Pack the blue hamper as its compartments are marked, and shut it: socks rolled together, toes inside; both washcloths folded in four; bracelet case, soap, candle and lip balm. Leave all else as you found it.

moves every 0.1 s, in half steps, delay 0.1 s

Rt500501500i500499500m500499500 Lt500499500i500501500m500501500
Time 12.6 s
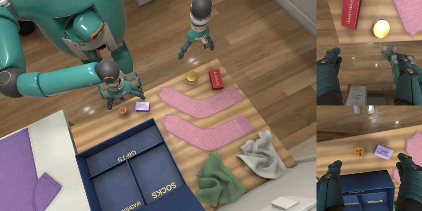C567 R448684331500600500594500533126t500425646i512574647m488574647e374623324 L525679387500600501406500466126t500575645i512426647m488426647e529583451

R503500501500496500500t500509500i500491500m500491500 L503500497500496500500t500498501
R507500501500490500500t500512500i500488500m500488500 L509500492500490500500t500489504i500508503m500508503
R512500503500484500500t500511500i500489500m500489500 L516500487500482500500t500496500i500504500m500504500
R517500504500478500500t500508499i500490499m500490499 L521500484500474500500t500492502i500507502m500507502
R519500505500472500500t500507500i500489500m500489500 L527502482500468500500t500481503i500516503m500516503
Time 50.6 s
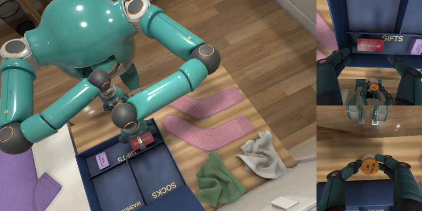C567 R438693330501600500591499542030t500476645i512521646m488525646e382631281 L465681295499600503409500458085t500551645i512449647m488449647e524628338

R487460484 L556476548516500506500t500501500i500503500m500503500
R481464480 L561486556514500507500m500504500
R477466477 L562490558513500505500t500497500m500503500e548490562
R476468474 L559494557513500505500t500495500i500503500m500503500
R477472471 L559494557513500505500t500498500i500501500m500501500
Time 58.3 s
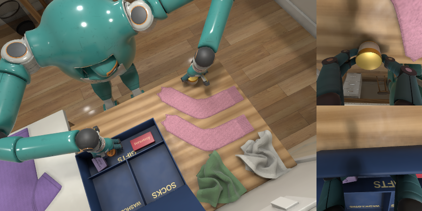C567 R429705282500600500591500542046t500468646i512530646m488531647e355639278 L522704369489597524409500458050t500534645i512467646m488467646e546612419

hold
Rt500501500
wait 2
R500482500 L499482498
R500462500 L501460497
R500440500 L502438495
R498424501502500499500 L501424487
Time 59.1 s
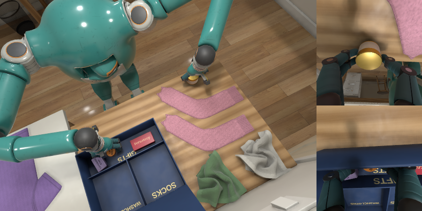C567 R429701282500600500591500542047t500467646i512531646m488531647e355637278 L522699369489597524409500458050t500534645i512467646m488467646e545611420

R499416498 L494426472
R497420499 L484436457
R484428503 L470450445
R466436506e466462508 L459462439
R443450509e446468512 L449472437
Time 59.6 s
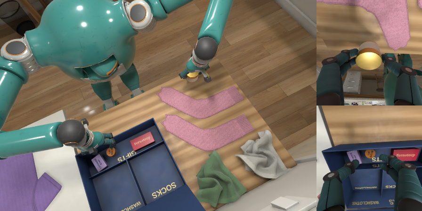C567 R427680283500600500591500542047t500467646i512531646m488531647e353627279 L519681360490597523409500458050t500534645i512468646m488467646e546612416

R429464513e431474517 L446476436
R424474515 L446480436
R422478516 L446484436
R422478516 L445484439e495520407
R423480518 L445486439e486512408
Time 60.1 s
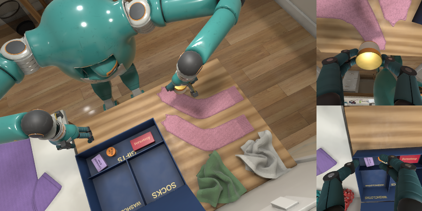C567 R408670286501600500591500542047t500467646i512531646m488531647e334620284 L504675342490597524409501458050t500534645i512468646m488467646e550621391

R422482521 L444488437
R424484522 L444492437
R440488517 L444494437
R457492512 L444496437
R477496508 L444498437
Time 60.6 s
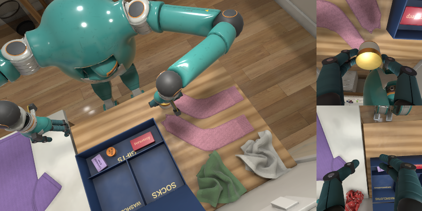C567 R388665292501600500591500542047t500467646i512531646m488531647e314617295 L489672325490597524409501458050t500534645i512468646m488467646e544625366

L446498436
L448498435
L446498436
L444498437
L444498437e443494444
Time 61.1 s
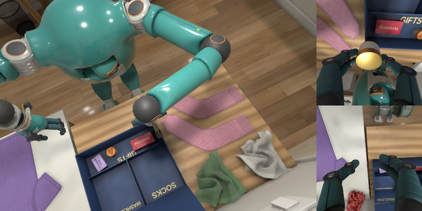C567 R386665293500600500591500542047t500467646i512531646m488531647e312616298 L474672307490597524409501458050t500534645i512468646m488467646e531628345

L443496438
L442498440
L439500444
L435500445
L433502451
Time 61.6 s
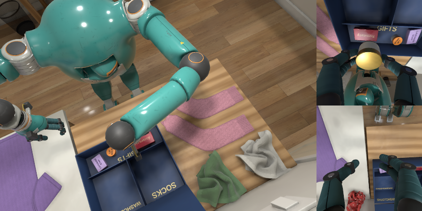C567 R386665293500600500591500542047t500467646i512531646m488531647e312616297 L458671290490596524409501458050t500534645i512468646m488467646e513627330

L434506459
L447514473
L464520483
L483516492
hold
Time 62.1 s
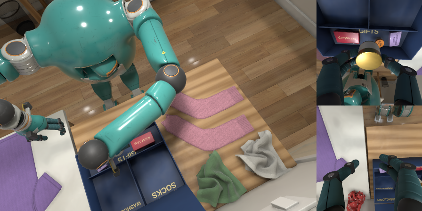C567 R385665293500600500591500542047t500467646i512531646m488531647e312616297 L442674280490597524409501458050t500534645i512468646m488467646e497628322

hold
hold
hold
L502510499
L504524498
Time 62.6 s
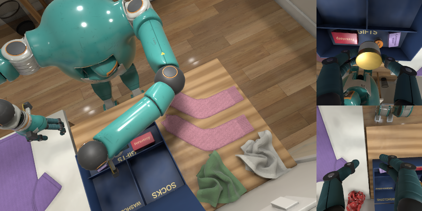C567 R386665293500600500591500542047t500467646i512531646m488531647e312616297 L442675280490597524409501458050t500534645i512468646m488467646e497628322

L506540499
L506550499
L504554498
L502552499
L500544500
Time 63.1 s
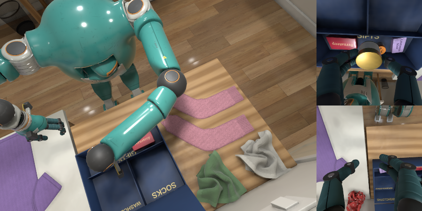C567 R386665293500600500591500542047t500467646i512531646m488531647e312616297 L443686280490597524409501458050t500534645i512468646m488467646e498634322

L500530500
L500516500
hold
hold
hold
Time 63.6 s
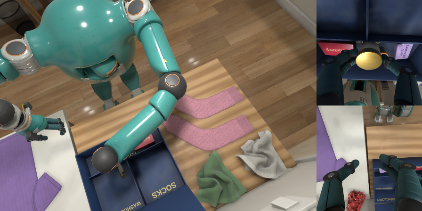C567 R385665293500600500591500542047t500467646i512531646m488531647e312616297 L443694280490597524409501458050t500534645i512468646m488467646e498638322

L500500500
L500506500
L500510500
L500510500
L500510500
L500512500
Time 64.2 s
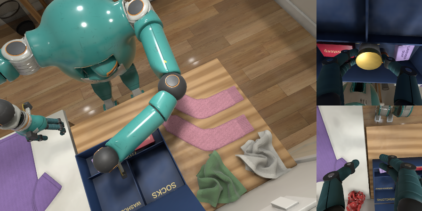C567 R386665293500600500591500542047t500467646i512531646m488531647e312616297 L443696280490597524409501458050t500534645i512468646m488467646e498639322

L500510500
L500510500
L500510500
L500510500
L500510500
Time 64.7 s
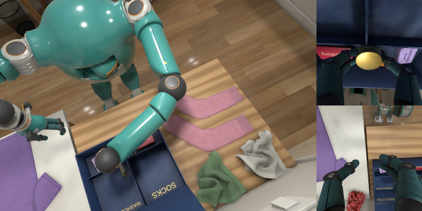C567 R386665293500600500591500542047t500467646i512531646m488531647e312616297 L443699280490597524409501458050t500534645i512468646m488467646e498641322

L500510500
L500510500
L500510500
L500510500
L500510500
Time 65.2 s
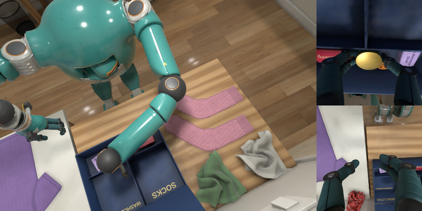C567 R386665293500600500591500542047t500467646i512531646m488531647e312616297 L443702280490597524409501458050t500534645i512468646m488467646e498643322

L500510500
L500510500
L500498500
L500498500
hold
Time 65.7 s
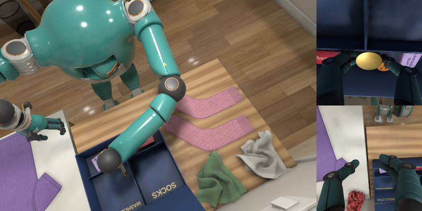C567 R386665293500600500591500542047t500467646i512531646m488531647e312616298 L443703280490597524409501458050t500535645i512468646m488467646e498643322

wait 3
Lt500492499i500506499m500506499
Lt500499500i500501500m500501500
Lt500501500i500499500m500499500
Lt500502500i500497500m500497500
Lt500503500i500496500m500496500
Lt500505500i500494500m500495500
hold
hold
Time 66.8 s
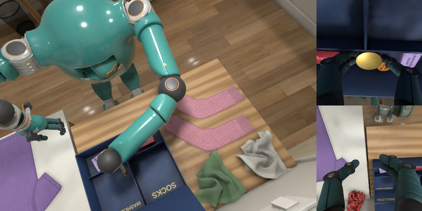C567 R385665293500600500591500542047t500467646i512531646m488531647e312616297 L443703280490597524409501458058t500539645i512464646m488463646e498643322

Lt500501500i500497500
hold
Li500498501
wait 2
L501484502
L501464502i500499500
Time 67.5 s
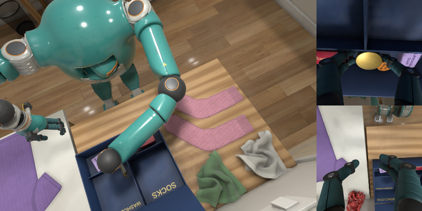C567 R385665293500600500591500542047t500467646i512531646m488531647e312616297 L443703280490597524409501458064t500541645i512460647m488461646e498643322

L502442499499498503500
L501428497i500500499
L502422499495500498500
L507422501489500494500i500501500
L515424504485500491500
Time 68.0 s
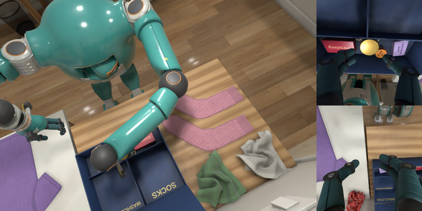C567 R386665293500600500591500542047t500467646i512531646m488531647e312616297 L444687279489597521410499457064t500541645i512460646m488461646e499635322

L524428509483500492500
L539442520487500495500
L553458532489500496500
L560470539491500495500
L562478543494500496500
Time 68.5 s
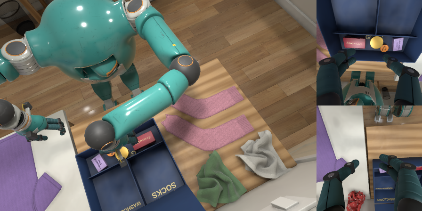C567 R385665293500600500591500542047t500467646i512531646m488531647e312616298 L452669284496600508410499457064t500541645i512460647m488461646e510624328

L563484545495500498500
L564488547497500497500
L562492547497500497500
L559496546497500497500
L549498538
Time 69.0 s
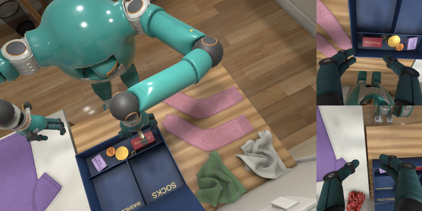C567 R386665293500600500591500542047t500467646i512531646m488531647e312616298 L470665296499600502410500457064t500541645i512460647m488461646e527622342

L535500526499500498500
L518500512
hold
L500500500
hold
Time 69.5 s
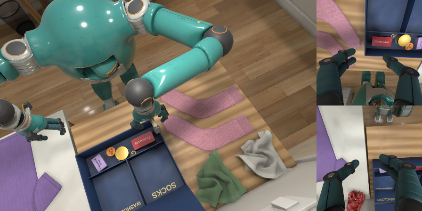C567 R385665293500600500591500542047t500467646i512531646m488531647e312616298 L478665302500600500410500457064t500541645i512460647m488461646e534622349

hold
B500501500
B500503500
B499507500
B499511500
B499514500
B499517500
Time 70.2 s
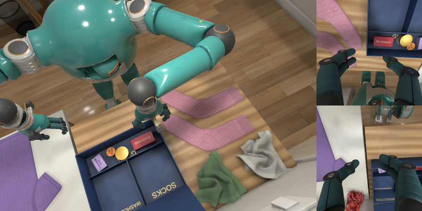C567 R388665294500600500591500542047t500467646i512531646m488531647e314616299 L480665303500600500410500457064t500541645i512460647m488461646e536622350

B498521500
B498524500
B498526500
B498528501
B497531501
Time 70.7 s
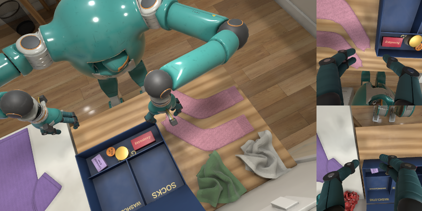C567 R399665299500600500591500542047t500467646i512531646m488531647e325616304 L491665308500600500410500457064t500541645i512460647m488461646e547622355

B497533500
B497535500
B497536500
B497537500
B497538500
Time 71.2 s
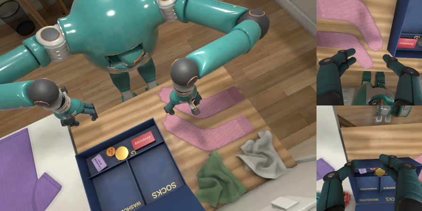C567 R416665306500600500591500542047t500467646i512531646m488531647e342616311 L509665316500600500410500457064t500541645i512460647m488461646e564622363

B497538501
B497538501
B497538500
B497537500
B497536500
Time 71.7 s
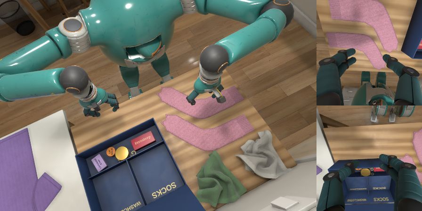C567 R435665315500600500591500542047t500467646i512531646m488531647e362616320 L528665325500600500410500457064t500541645i512460647m488461646e584622372

B497535500
B497533500
B497531501
B497529501
B498526500
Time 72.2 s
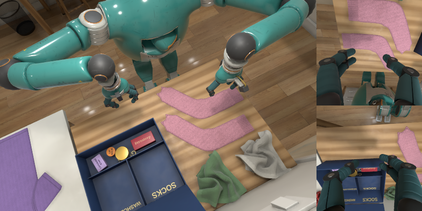C567 R453665323500600500590500543047t500467646i512531646m488531647e379616328 L545665333500600500410500457064t500541645i512460647m488461646e601622380

B498523500
B498521500
B499518500
B499514500
B499510500
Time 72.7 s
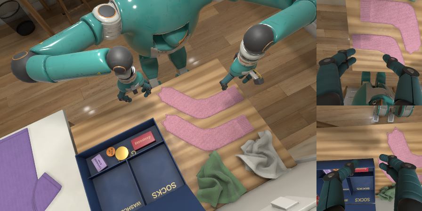C567 R464665328500600500590500543047t500467646i512531646m488531647e391616333 L557665338500600500410500457064t500541645i512460647m488461646e612622386

B499507500
hold
hold
hold
R509500501500506500500t500498500i500502501m500502500 L502504488t500495500i500505500m500505500
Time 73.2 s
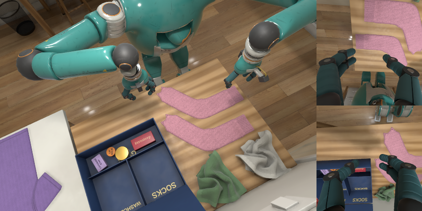C567 R467665330500600500590500543047t500467646i512531646m488531647e393616334 L560665340500600500410500457064t500541645i512460647m488461646e615622387

R523500503500514500500 L507508480
R534504503500522500500 L511516469t500495500i500505500m500505500
R541506500500528500500 L513520460t500499500i500501500m500501500
R545508498500530500500 L513524455t500494499i500505499m500504499
R544510496500530500500 L511526456t500498500i500502500m500502500
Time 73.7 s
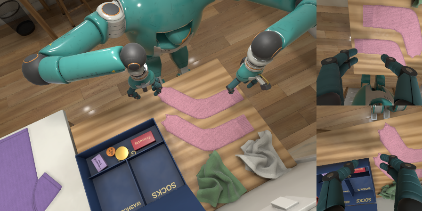C567 R474665330500600500596500528050t500466646i512533647m488533647e400617329 L562668333500600501410500457054t500536645i512465647m488465646e613624384

R541512493500530500500 L510526458t500493499i500506499m500506499
R539516490500532500500 L511528460t500501500i500500501m500500501
R538518486500530500500 L511532460i500499500
R534520483500530500500 L510534463499502498500
R531522482499530498500 L509536466i500499500m500499500
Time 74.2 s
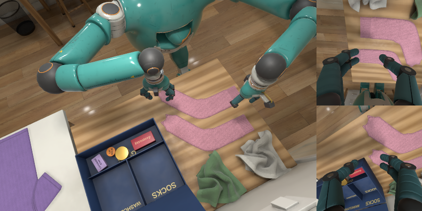C567 R485669328500600501600500499050t500466646i512533647m488533647e412619323 L565676321500600501410500457048t500533645i512468647m488468647e610628379

R531524480497530499500 L510538467
R531530476498530501500 L509540470498500501500
R531538471500530500500e526514489 L509542475
R529550466500528500500e524518490 L507544480
R527560462499526498500 L505546482
